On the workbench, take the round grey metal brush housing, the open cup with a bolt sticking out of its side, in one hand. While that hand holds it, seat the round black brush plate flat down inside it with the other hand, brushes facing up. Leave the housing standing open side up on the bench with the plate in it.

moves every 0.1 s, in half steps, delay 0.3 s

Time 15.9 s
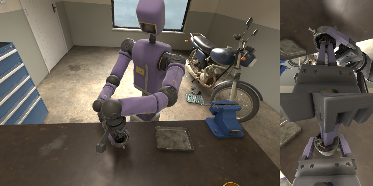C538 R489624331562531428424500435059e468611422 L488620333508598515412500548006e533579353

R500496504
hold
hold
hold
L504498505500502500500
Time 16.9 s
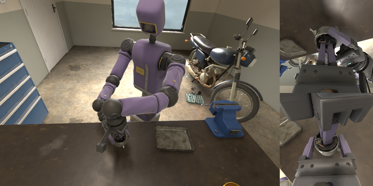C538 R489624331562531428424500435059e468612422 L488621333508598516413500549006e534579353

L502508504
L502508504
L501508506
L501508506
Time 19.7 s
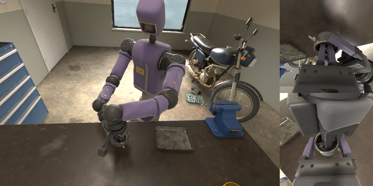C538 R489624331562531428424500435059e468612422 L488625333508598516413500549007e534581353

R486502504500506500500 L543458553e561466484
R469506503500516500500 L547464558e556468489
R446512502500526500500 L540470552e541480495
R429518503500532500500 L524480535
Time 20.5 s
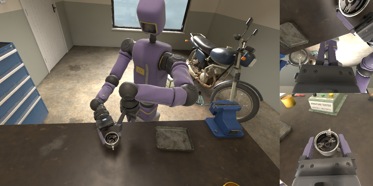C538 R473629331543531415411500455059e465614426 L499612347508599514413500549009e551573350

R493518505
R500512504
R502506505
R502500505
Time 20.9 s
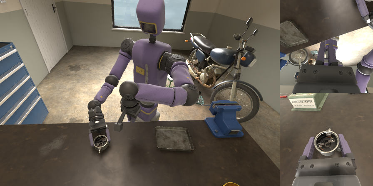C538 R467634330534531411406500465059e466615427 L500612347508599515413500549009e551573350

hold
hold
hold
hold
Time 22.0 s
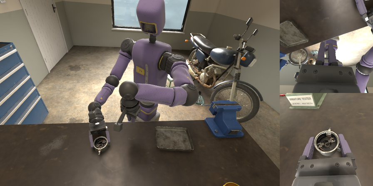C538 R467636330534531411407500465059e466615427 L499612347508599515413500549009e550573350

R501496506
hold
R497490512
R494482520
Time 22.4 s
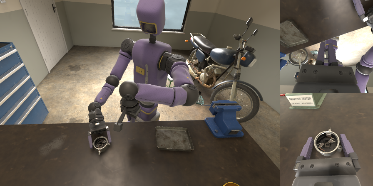C538 R467636330534531411407500465068e466615427 L499612347508599515413500549009e550573350

R487468536
R483454551
R484452557
R484452553
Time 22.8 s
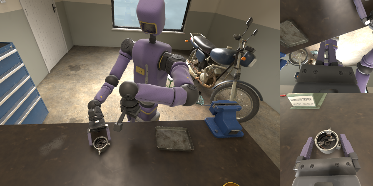C538 R465631335533531411406500465068e463617431 L499612347508599515413500549009e550573350

R487462541
R492476527
R496488515
hold
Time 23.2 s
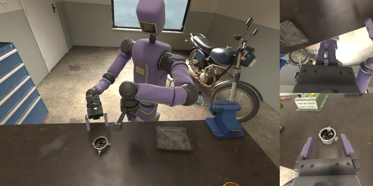C538 R461622345533531411406500465068e457618441 L499611347508599515413500549009e550573350

hold
hold
hold
hold
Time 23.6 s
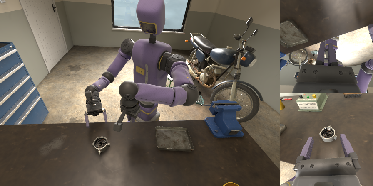C538 R461622346534531411406500465068e456618443 L499612347508599515413500549009e550573350

R501498502
hold
hold
hold
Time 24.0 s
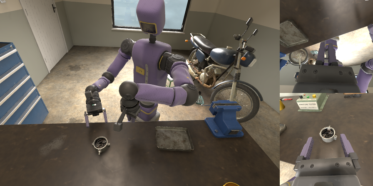C538 R461622346534531411406500465068e456618442 L499611347508599515413500549009e550573350

hold
hold
hold
hold
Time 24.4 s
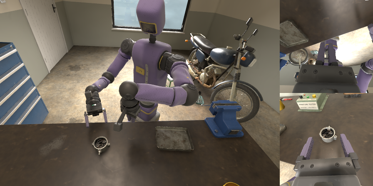C538 R461622346534531411406500465068e456618442 L499612347508599515413500549009e550573350

done
